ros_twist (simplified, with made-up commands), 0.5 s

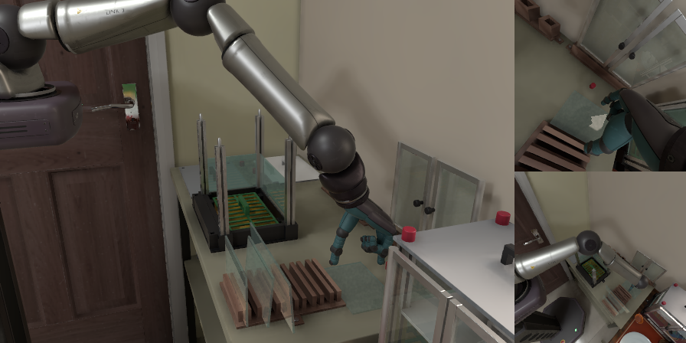R 630 -317 66, -18 0 -98, 98 -1 -18, 57, tips 16 -2 124, 15 97 126, 6 44 75, -10 40 66, -21 39 60. Base. Camera 245 -941 506, 27 90 -35, 96 -29 -1

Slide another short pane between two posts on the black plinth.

twist: {linear: {x: 0.073, y: 0.001, z: -0.061}, angular: {x: 0.00, y: 0.00, z: 0.02}}
gripper: {position: 0.027}
thumb: {thumb_x: 0.000, thumb_y: 0.035, thumb_z: -0.034}
index: {index_x: 0.002, index_y: -0.041, index_z: -0.036}
middle: {middle_x: 0.000, middle_y: 0.000, middle_z: 0.000}
ring: {ring_x: 0.000, ring_y: 0.000, ring_z: 0.000}
little: {little_x: 0.000, little_y: 0.000, little_z: 0.000}
cmd_vel: {linear: {x: 0.000, y: 0.000}, angular: {z: 0.000}}
